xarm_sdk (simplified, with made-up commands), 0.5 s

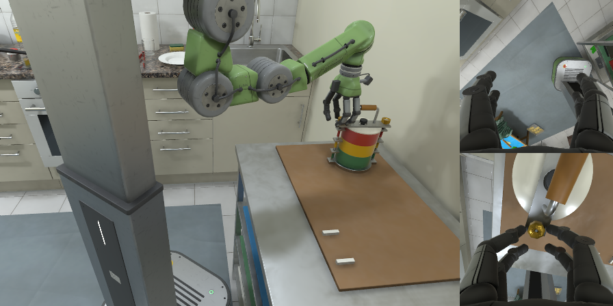R 468 -402 188, 0 0 -100, -57 -82 0, 32, tips 18 -24 147, 18 24 147, -18 22 146, -18 -22 146. L 325 477 196, 0 0 -100, 0 -100 0, 126, tips 18 74 147, 18 -74 147, -18 -74 147, -18 74 147. Base. Camera -460 -579 629, 70 44 -56, 55 -83 3
right.set_servo_cartesian([468.4, -402.4, 187.7, -180.0, -0.1, -34.5])
right.set_gripper_position(218)
right.move_thumb(18.4, -24.1, 146.7)
right.move_index(18.4, 24.1, 146.6)
right.move_middle(-18.4, 22.4, 146.1)
right.move_ring(-18.4, -22.4, 146.2)
left.set_servo_cartesian([324.7, 477.4, 195.5, -179.9, 0.1, 0.0])
left.set_gripper_position(850)
left.move_thumb(18.4, 74.0, 146.6)
left.move_index(18.4, -74.1, 146.5)
left.move_middle(-18.4, -74.1, 146.5)
left.move_ring(-18.4, 74.1, 146.5)
base.move(0.0, 0.0, 0.0)

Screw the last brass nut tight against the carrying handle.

right.set_servo_cartesian([467.6, -402.7, 187.9, -180.0, -0.1, -32.7])
right.set_gripper_position(161)
right.move_thumb(18.4, -19.0, 146.7)
right.move_index(18.4, 19.1, 146.6)
right.move_middle(-18.4, 19.4, 146.2)
right.move_ring(-18.4, -18.3, 146.7)
left.set_servo_cartesian([324.9, 477.4, 195.4, -179.9, 0.0, 0.0])
base.move(0.1, 0.1, 0.0)
